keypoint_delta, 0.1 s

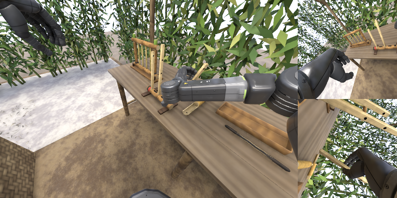R 225 276 452, 92 25 31, -27 -18 94, 8, tips 15 32 125, 21 55 126, 4 53 126, -13 53 122, -27 50 110. L -274 77 314, 6 97 25, -23 26 -94, 35, tips 15 -22 125, 21 -71 125, 4 -72 125, -13 -72 121, -28 -74 110. Base. Camera 489, -1 68 74, 100 1 0

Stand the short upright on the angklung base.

R451512489494485529493492514t499510497i500494498m500495498r500499500l500500500 L500500500499501496501498505t500500500r500500501l500500500 B500500500
